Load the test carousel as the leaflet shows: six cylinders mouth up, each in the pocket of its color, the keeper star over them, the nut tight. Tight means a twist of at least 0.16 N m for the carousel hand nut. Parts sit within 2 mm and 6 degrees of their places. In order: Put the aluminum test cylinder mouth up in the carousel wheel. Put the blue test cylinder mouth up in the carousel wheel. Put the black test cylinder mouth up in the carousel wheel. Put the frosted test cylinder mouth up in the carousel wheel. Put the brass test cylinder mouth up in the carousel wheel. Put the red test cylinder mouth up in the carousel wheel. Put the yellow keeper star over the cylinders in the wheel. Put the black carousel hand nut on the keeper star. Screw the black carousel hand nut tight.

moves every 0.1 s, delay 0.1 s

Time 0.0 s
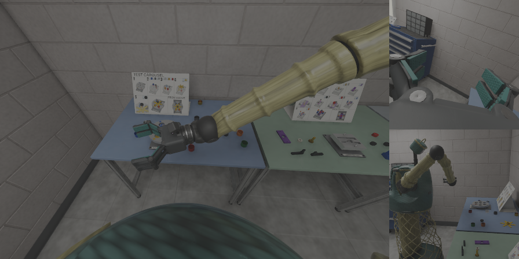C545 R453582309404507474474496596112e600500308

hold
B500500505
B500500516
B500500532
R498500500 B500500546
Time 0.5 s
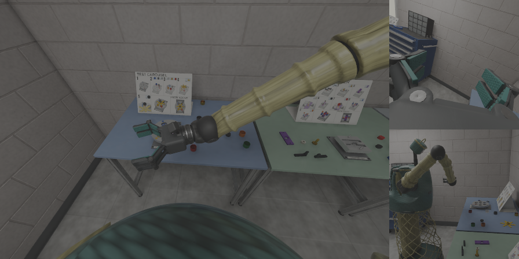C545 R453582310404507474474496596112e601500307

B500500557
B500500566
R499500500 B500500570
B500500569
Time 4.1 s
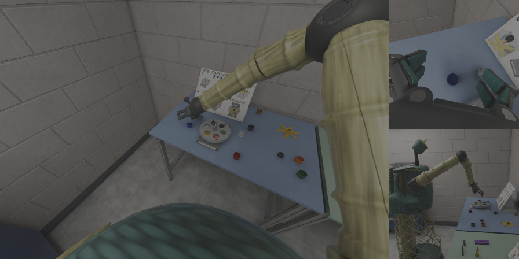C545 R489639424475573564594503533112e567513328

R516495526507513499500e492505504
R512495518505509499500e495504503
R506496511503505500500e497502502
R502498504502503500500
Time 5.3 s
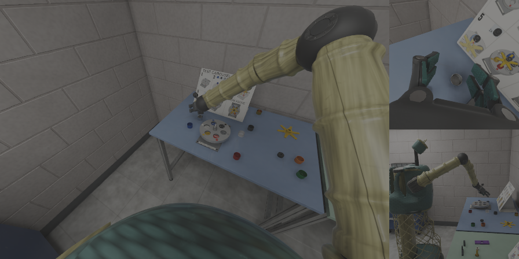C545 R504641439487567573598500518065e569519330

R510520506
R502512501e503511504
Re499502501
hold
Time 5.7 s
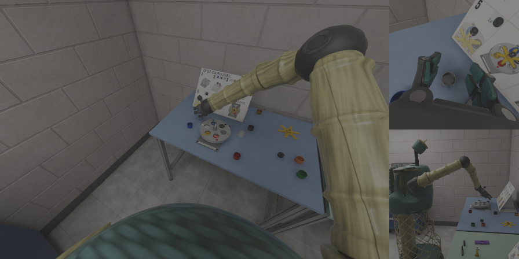C545 R508648441486568572598500519066e574526333

hold
R499510500500500500488
R499519500
R499522499
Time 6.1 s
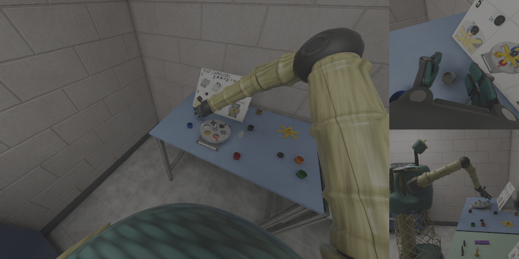C545 R508651441486568572598500519055e574527334

R499519499
R499511499
hold
hold
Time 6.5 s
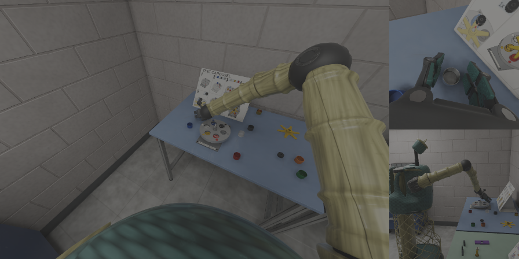C545 R507657441486567573598500519054e575534336

hold
hold
R500500500500500500472
hold
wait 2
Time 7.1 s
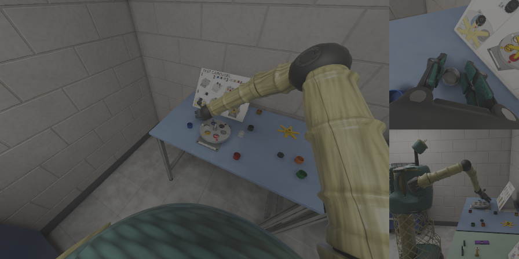C545 R507657441486567573598500519038e576534336

R499498500
R499488499
R500475498e495477492
R506463492e498464486
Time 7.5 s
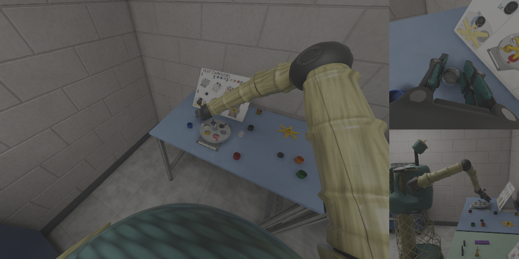C545 R507654441486567573598500519038e575530334

R512458484500499500500e507458480
R520463474498494499500e522460475
R528471465497490499500e534464471
R532478460497487499500
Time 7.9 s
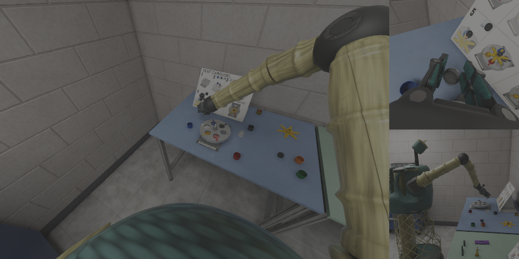C545 R512639434484568572598499522038e580516327

R532482458496486499500
R532485458496486499500
R532486458496486499500
R533488457496486498500
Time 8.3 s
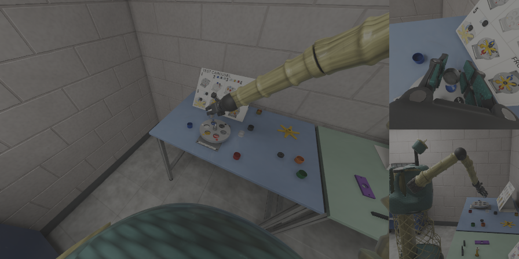C545 R526630417472571565591499541038e598504313

R532492458496487498500
R526507467495491498500
R518523478494496497500
R509530489495499497500
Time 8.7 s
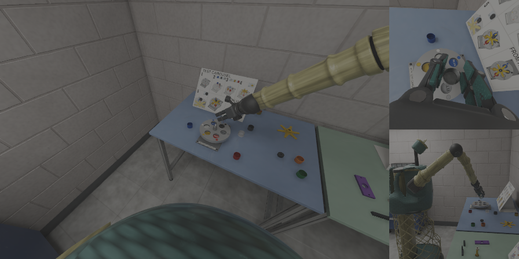C545 R540629399463576554583500556038e609497301

R503526496496500497500
R501514499
R500504500
hold
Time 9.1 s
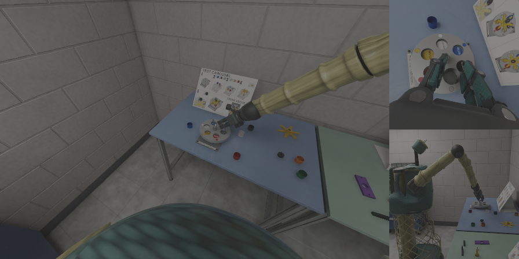C545 R542638396465579550582500557038e607499304

R500500500
R500502500
R500508500
R500514500
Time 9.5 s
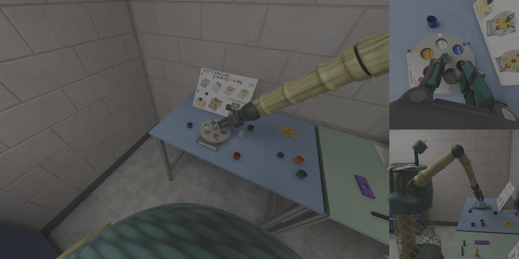C545 R542638397466579550582500557038e608501305

R500515500
R500511501
R500508500
R499505500
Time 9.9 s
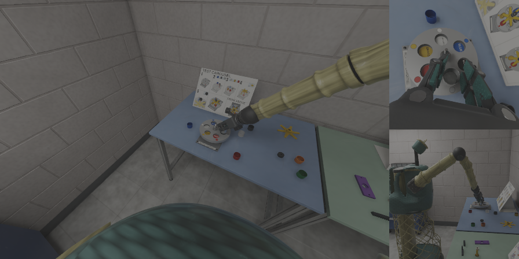C545 R542644397466579550582500557038e610505307

R499503500501500501500
R500503500502500502500
R501503498505500503500
R502504497507500505500
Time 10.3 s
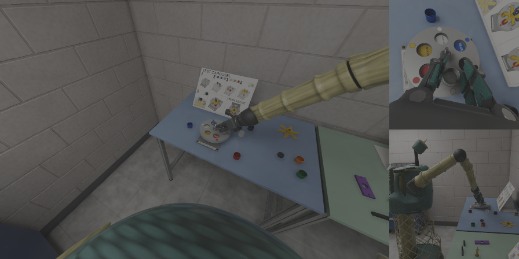C545 R542646397465578551582500557038e614509307

R503505497509500506500e555549487
R503505497509500506500
R502503498505500504500
hold
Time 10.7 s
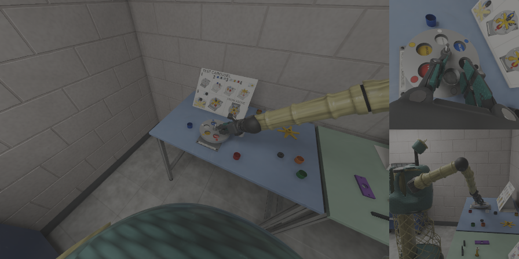C545 R542648395459568561583500556038e637530302

hold
R500501500500500499516
hold
hold
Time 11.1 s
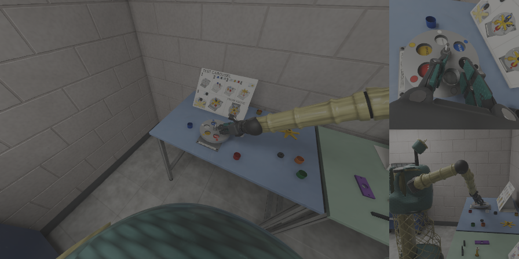C545 R543648395458568561582500557042e637530301

hold
R499498500
R500489500
R498478500
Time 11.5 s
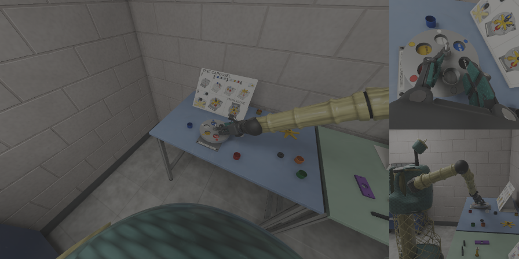C545 R543648395458568561582500557054e637530301

R490469503
R480467508500500500500
R468479515500503500500
R458495520500507500500
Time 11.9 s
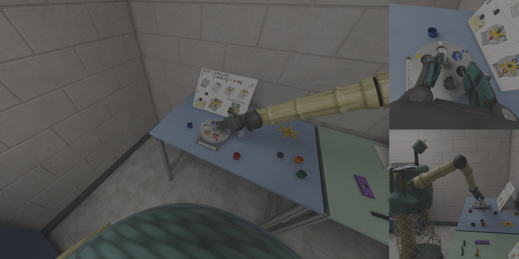C545 R537635398459567561583500556054e627517303

R454506522500509500500
R454509522500509500500e458509534
R454510520501509500500e456511533
R454511521501509500500e455512531
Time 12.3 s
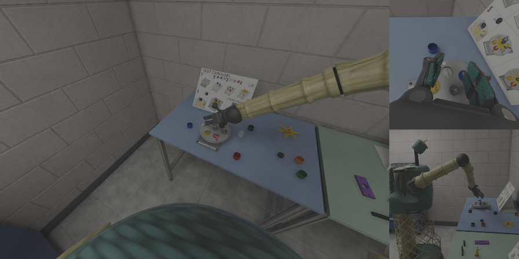C545 R517637407467568566589500545054e608519317

R454512521501509501500e454515530
R455513521501509500500e453515527
R457513520501508500500e454516524
R461516517500506500500
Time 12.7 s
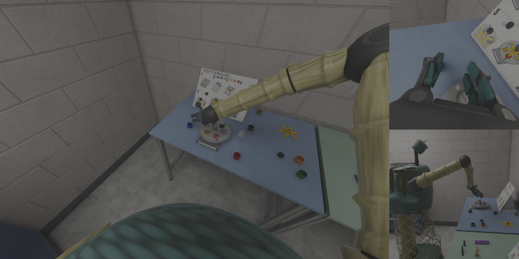C545 R500641415475567570594500534054e593524327

R475518511
R490519505
R499512502
hold
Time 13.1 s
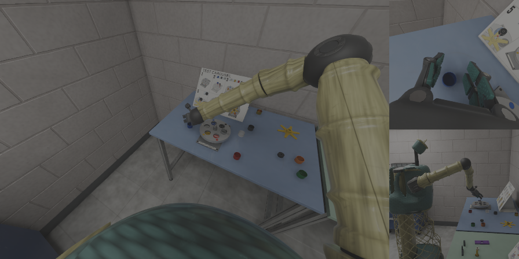C545 R489649420478567571596500529054e581531333

hold
hold
R500507499
R500514499
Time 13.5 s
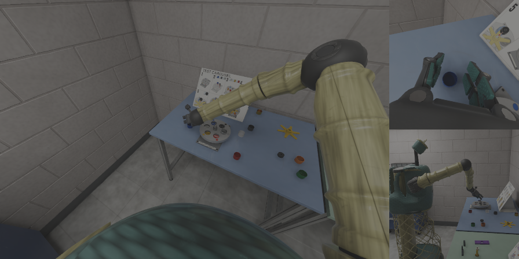C545 R489650421478567571596500529054e581533334

R500517499
R500514500
R500508500
hold
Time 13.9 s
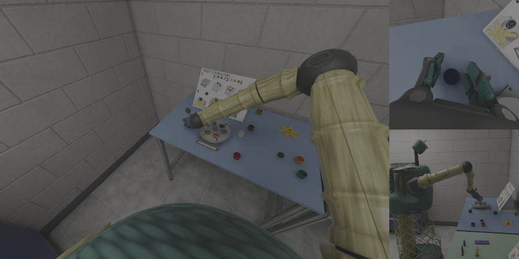C545 R489656420478567571596500529054e581538336

hold
hold
R500499500500500500472
hold
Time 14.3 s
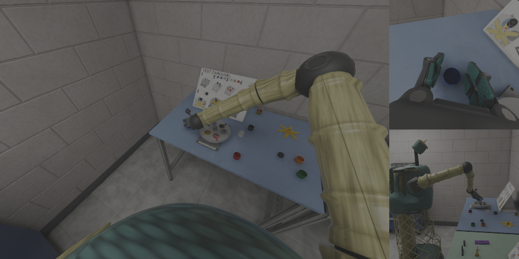C545 R489657420478567571596500529054e581539336

hold
hold
R500494500
R500484499
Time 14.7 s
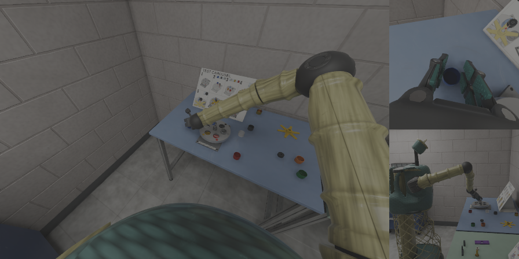C545 R489656420478567571596500529037e581538336

R507474499500501500500e502475491
R520468498e510469486
R534470499498503500500e516466482
R544479498496506500500e516469481
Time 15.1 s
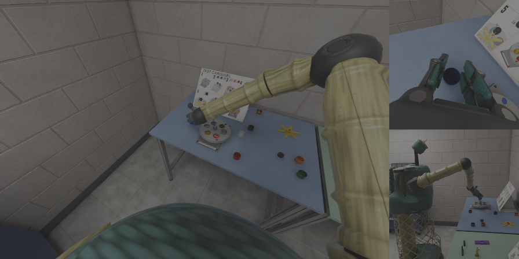C545 R495645420479567571596500528037e584529332

R549486498495508499500
R550489498495509498500
R550493498495509498500
R550496498494508499500
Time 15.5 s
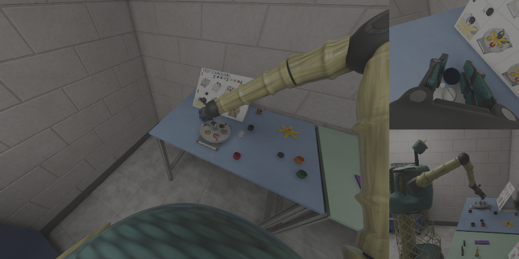C545 R516639419488572568599500516037e591517324

R539503499493505499500
R521512499493502499500e489490499
R507514500495501499500
R501507501
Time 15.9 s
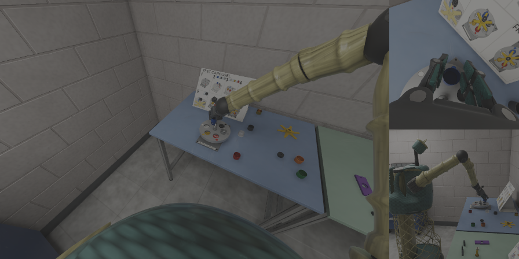C545 R530642418493578562599501511037e593511320

hold
hold
hold
hold
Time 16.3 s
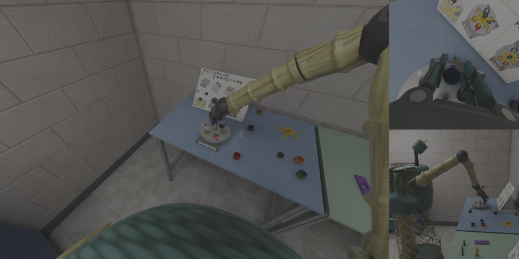C545 R530643419494579561600500510037e591511321

hold
R499500499
hold
hold
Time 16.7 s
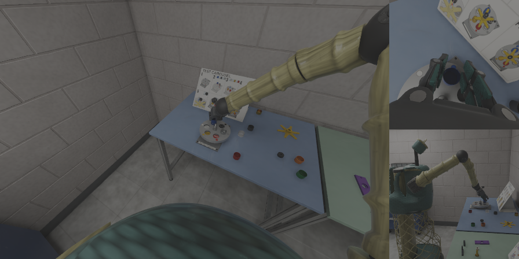C545 R530643418494579561600500510037e591511321

hold
R500503500
R500506500
R500506500
R500505500
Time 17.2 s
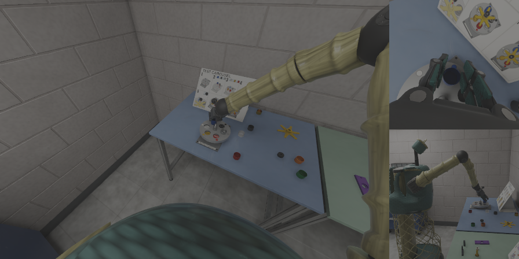C545 R530645418494579561600500510037e592513321

R500503500501500500500
R500503500502500500500
R500503499506500500500
R500505497509500501500
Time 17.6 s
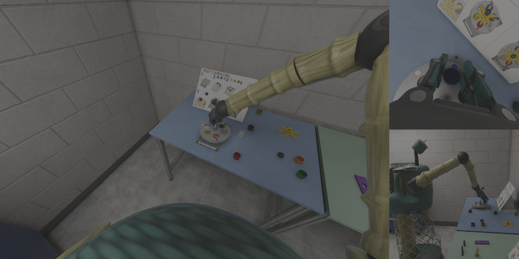C545 R530646419494578562599500510037e593515322

R500505496510500502500
R500505496510500502500
R500503497507500501500
hold
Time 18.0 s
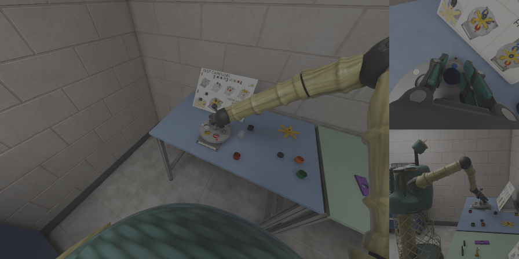C545 R530648417493568573600500510037e606527322

hold
R500501500499500500516
hold
R500501500500500500500
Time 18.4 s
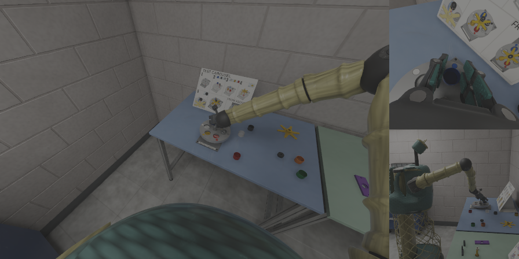C545 R530648417493567574600500510042e608529322

R500500500
R500498500
R500489500
R504481500
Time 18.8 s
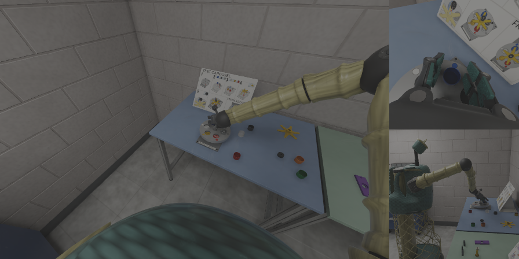C545 R530648417493567574599500510054e608529322

R520481499500501500500e508481486
R537487498500503500500
R547494499499506500500
R550500499499507500500
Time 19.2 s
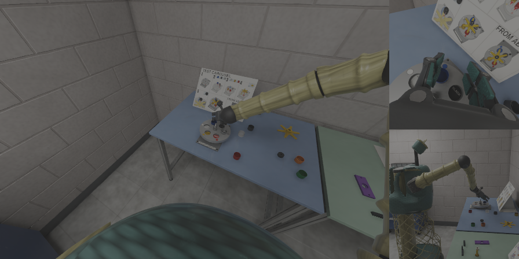C545 R539641417494567574600500508054e612522317

R550503499500508500500
R549504499500509500500e521501486
R550504499499509500500
R550503499499508500500
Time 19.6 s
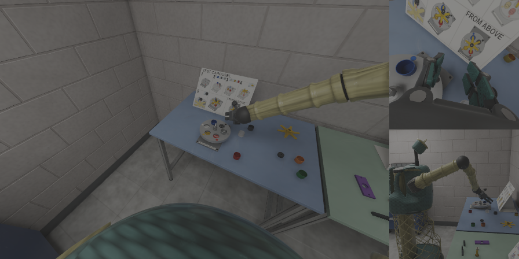C545 R560642416503567574600500496054e622522310

R550504498499508499500
R550505498500508499500
R547507499500507500500e516504488
R542510499499506500500e514506491
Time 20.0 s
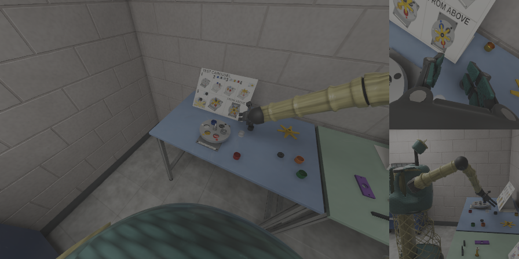C545 R583643415512568573599500484054e631523303

R526514499e511511496
R511517499e507514501
R502511500e502509503
Re499502502
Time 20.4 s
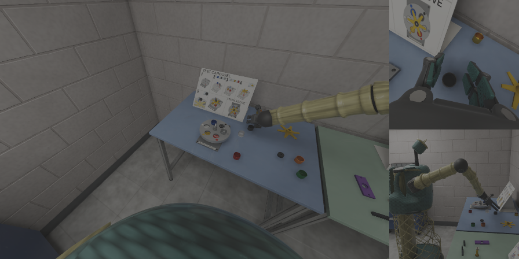C545 R595649415515569571598500479054e636528301

R499499500
hold
R500500500
hold
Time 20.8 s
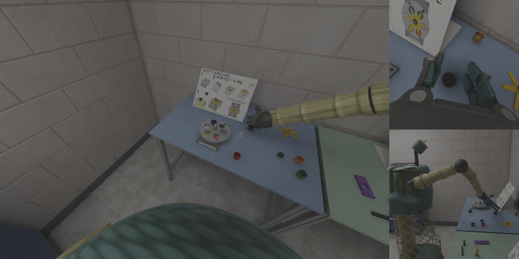C545 R595650415516568571598500479054e636528301

R499503499
R498510497
R498515497
R499515499
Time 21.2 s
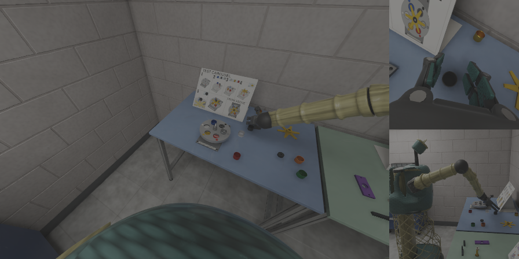C545 R595653414515569571598500479054e637531302

R500511500
hold
hold
hold
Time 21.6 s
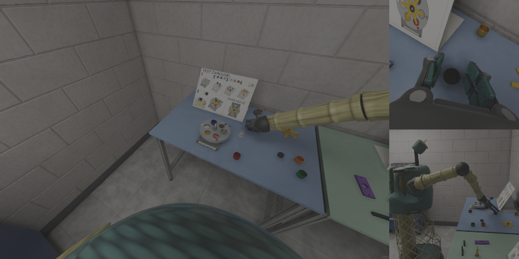C545 R595657414516568571598500479054e637534303

hold
R499500500
R499500500500500500472
hold
hold
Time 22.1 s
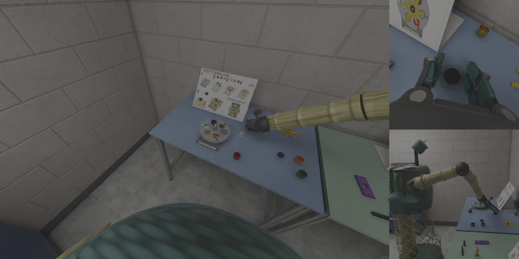C545 R595657414516568571598500479046e637534303

hold
R500498500
R499488499
R494477499
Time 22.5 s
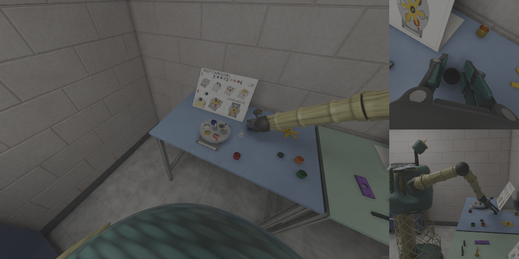C545 R594655414515568571598500479038e637532302

R478474499500496500500
R462477499499492500500e482476504
R454483498497487499500
R453486498497483499500
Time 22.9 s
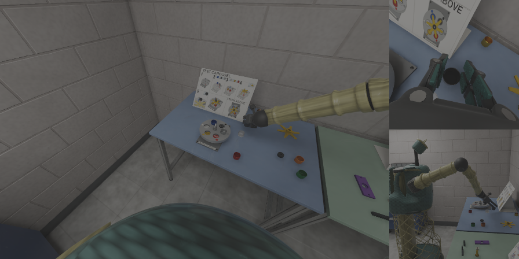C545 R581645414508570571600499490038e631522303

R454488497497481500500
R454489497496481501500
R453490497496481500500
R453490498497481500500
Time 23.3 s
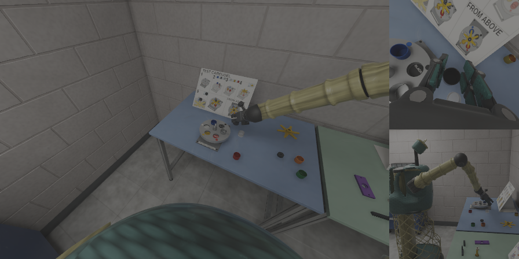C545 R563641413490573568599499515038e624516305

R454493497496483500500
R457496497495486499500
R469506498494492498500
R484513500494497498500
